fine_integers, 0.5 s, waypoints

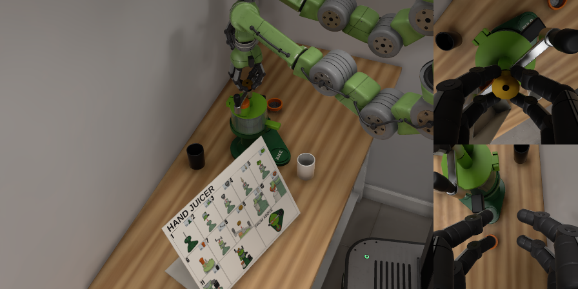R 647 -287 321, 8 44 -90, 95 -30 -6, 27, tips 19 -22 147, 18 22 146, -18 22 146, -18 -22 146. L 602 -120 310, 0 0 -100, -85 -52 0, 10, tips 19 13 146, 18 -13 146, -18 -13 146, -18 13 146. Base. Camera 337 1259 1572, 18 -65 -74, -98 -19 -8
64713,-28739,32138,-22630,-16255,-4688,2743,1864,-2187,14654,1842,2157,14640,-1842,2167,14645,-1842,-2164,14645,60223,-11994,31048,-27393,15379,-60,1009,1884,1285,14644,1842,-1324,14636,-1842,-1298,14618,-1842,1288,14597,0,0,0

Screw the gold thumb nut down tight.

64692,-28707,32170,-22632,-16258,-4685,2729,1865,-2115,14647,1842,2167,14635,-1842,2239,14642,-1842,-2211,14638,60186,-11907,31044,-27670,14837,-17,2069,1853,1920,14641,1842,-1919,14628,-1842,-1902,14613,-1842,1911,14597,2,-5,-3
